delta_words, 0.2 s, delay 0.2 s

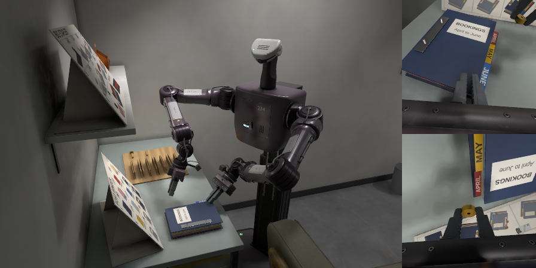R -141 746 1058, -31 90 -29, 26 -21 -94, 24. L 40 783 1045, -67 61 -42, -52 0 85, 7. Base. Camera 834, 0 40 92, 100 0 0

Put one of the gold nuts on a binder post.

R right 46 up 4 near 91 tipaway 5 ccw 8 tipleft 6 close 24 L right 1 down 3 near 1 tipaway 0 open 1 B500500500
